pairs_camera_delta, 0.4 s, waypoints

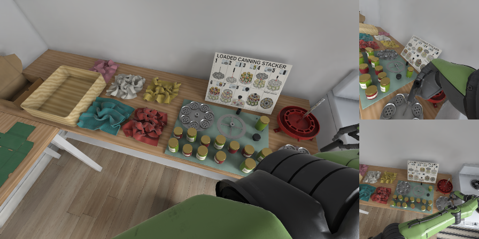R 616 89 629, -31 50 81, -25 -86 44, 11, tips 16 35 124, 23 63 126, 6 59 125, -10 43 56. Base. Head -25 57. Camera 853, 0 -54 -84

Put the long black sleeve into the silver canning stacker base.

position x=-3 y=+16 z=+20 rotation rx=+0.2 ry=+2.5 rz=+3.9 grip=-11 thumb thumb_x=+3 thumb_y=+24 thumb_z=-9 index index_x=-3 index_y=-20 index_z=-7 middle middle_x=-1 middle_y=-8 middle_z=-4 ring ring_x=+0 ring_y=+0 ring_z=+0 | base forward=+0 left=+0 turn_left=+0.0
